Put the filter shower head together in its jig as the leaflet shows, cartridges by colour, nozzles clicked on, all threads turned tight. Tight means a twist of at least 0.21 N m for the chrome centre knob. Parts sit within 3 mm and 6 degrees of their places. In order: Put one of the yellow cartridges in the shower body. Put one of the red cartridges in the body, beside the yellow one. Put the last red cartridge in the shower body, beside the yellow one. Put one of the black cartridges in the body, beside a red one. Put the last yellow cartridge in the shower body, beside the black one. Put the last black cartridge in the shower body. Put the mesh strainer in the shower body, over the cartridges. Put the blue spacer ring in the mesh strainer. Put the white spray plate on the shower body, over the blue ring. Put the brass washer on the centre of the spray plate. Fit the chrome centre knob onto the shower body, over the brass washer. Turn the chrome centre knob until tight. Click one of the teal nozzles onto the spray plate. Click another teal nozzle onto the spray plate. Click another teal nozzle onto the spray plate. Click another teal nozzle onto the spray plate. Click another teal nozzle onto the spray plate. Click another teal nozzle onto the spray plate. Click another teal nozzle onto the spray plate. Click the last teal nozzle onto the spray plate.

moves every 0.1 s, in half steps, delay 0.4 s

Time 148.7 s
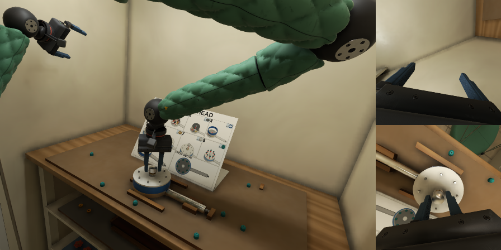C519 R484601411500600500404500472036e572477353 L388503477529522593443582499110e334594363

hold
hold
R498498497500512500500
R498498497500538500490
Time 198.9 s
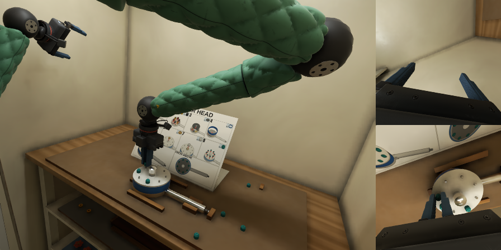C519 R476601422500600500583500444014e569486362 L388503477529522593443582499110e334594363

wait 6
R498500497
R500502497
R500504497
R499506498
R496506498
R498506497
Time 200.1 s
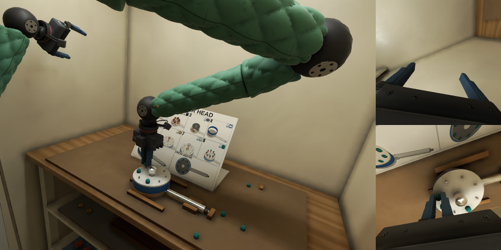C519 R476602422500600500583500444014e569486363 L388503477529522593443582499110e334594363

hold
hold
hold
R499504498
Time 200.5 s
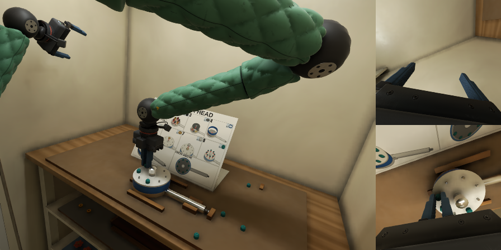C519 R476603422500600500583500444014e568487363 L388503477529522593443582499110e334594363

R499508498
R499514498
R499518498
R499520498
R499524498
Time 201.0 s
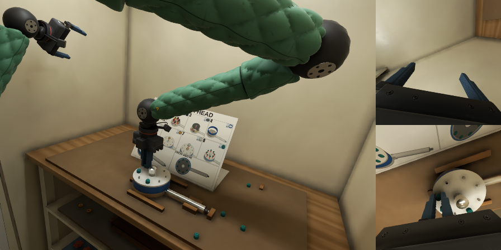C519 R476604422500600500583500444014e568487363 L388503477529522593443582499110e334594363

R499524498
R500528497
R500532497
R499498498
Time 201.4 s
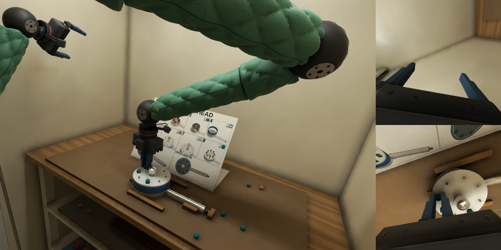C519 R476605422500600500583500444014e568488364 L388503477529522593443582499110e334594363

hold
hold
hold
L495496494
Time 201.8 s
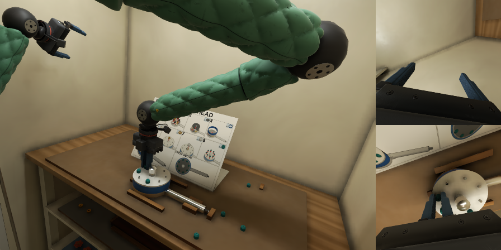C519 R476605422500600500583500444014e568488364 L388504477529522593443582499110e334594363

hold
hold
R498496497
R498494497
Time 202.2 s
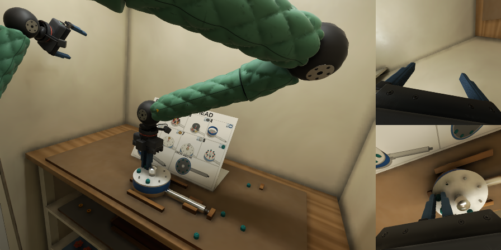C519 R476605422500600500583500444014e568488364 L388503477529522593443582499110e334594363

R498492497
hold
hold
hold
R498496497
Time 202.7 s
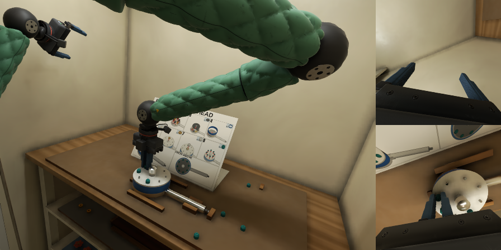C519 R476605422500600500583500444014e568488363 L388504477529522593443582499110e334594363

hold
hold
R499496498
R499496498500500500510
hold
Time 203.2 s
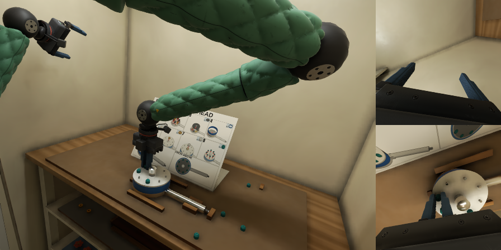C519 R476605422500600500583500444014e568488363 L388503477529522593443582499110e334594363

hold
hold
hold
R498486497
R498468497
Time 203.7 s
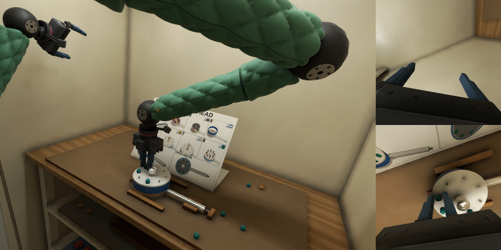C519 R476605422500600500583500444024e568488363 L388503477529522593443582499110e334594363

R510442493
R525422483500500500505
R554430466500506500500
R583456451500516500500
R602486442500522500500
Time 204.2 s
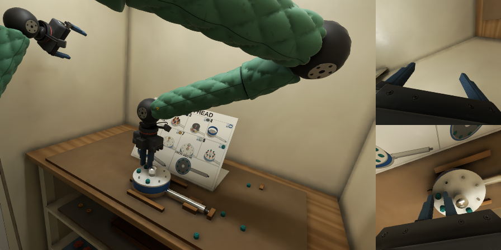C519 R477599422500600500583500444024e569485360 L388504477529522593443582499110e334594363

R605506439500520500500
R609516439499520498500
R608518440499520498500
R606518441500518500500e499456417
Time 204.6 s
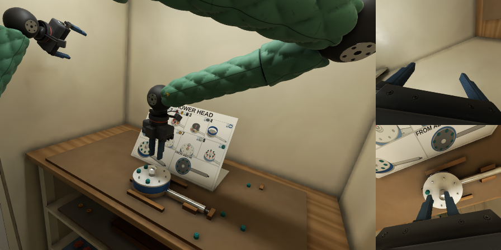C519 R490589414500600500578500438029e574472340 L388503477529522593443582499110e334594363

R605516440500518500500e495464421
R606516438500518500500e493460432
R606518438500518500500e491464446
R599530444499518498500
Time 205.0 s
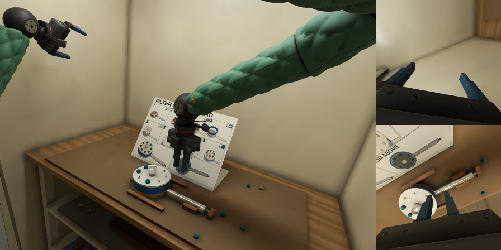C519 R513593402500600500568500427029e575461320 L388503477529522593443582499110e334594363

R577542456500516497500
R554550469502510499500
R529552482500504500500
R511542491
